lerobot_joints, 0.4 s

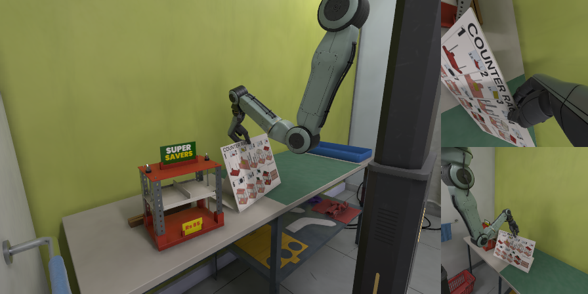R joints -2 9 115 -24 -104 -35, 521 -90 273, -28 -59 -75, 88 15 -44, 0, tips 19 47 149, 30 65 149, 8 63 150, -14 51 68. Torso joints 831. Base. Camera -204 792 528, 70 -67 -24, -70 -72 -2
{"j1.pos": -1.8, "j2.pos": 8.8, "j3.pos": 115.3, "j4.pos": -24.0, "j5.pos": -103.9, "j6.pos": -35.4, "grip.pos": 0, "thumb_x.pos": 19.3, "thumb_y.pos": 47.4, "thumb_z.pos": 148.9, "index_x.pos": 30.4, "index_y.pos": 65.3, "index_z.pos": 149.4, "middle_x.pos": 8.0, "middle_y.pos": 62.9, "middle_z.pos": 150.0, "ring_x.pos": -13.5, "ring_y.pos": 51.4, "ring_z.pos": 67.7, "t1.pos": 831.5, "forward.pos": 0.0, "left.pos": 0.0, "turn_left.pos": 0.0}

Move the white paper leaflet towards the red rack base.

{"j1.pos": -2.0, "j2.pos": 11.3, "j3.pos": 109.3, "j4.pos": -23.6, "j5.pos": -100.9, "j6.pos": -33.8, "grip.pos": 0, "thumb_x.pos": 19.9, "thumb_y.pos": 66.7, "thumb_z.pos": 141.9, "index_x.pos": 28.8, "index_y.pos": 56.9, "index_z.pos": 146.2, "middle_x.pos": 7.2, "middle_y.pos": 54.3, "middle_z.pos": 145.7, "ring_x.pos": -13.5, "ring_y.pos": 50.6, "ring_z.pos": 68.2, "t1.pos": 831.2, "forward.pos": 0.0, "left.pos": 0.0, "turn_left.pos": 0.0}
